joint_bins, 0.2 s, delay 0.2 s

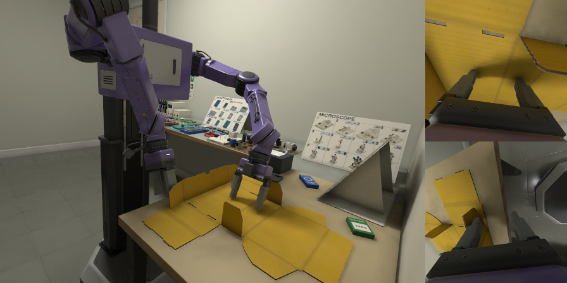R joints 107 20 26 129 -130 -59 64, 361 -164 782, 37 -3 -93, -92 7 -38, 65. L joints 77 11 67 61 -57 -58 -37, 551 2 769, -2 -31 -95, 100 -8 0, 85. Torso joints 782. Base. Camera 829 -576 1106, -58 78 -25, 78 61 9

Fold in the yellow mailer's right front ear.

127 112 138 117 161 131 109 177 127 127 128 127 127 129 128 231 130 128 128 128
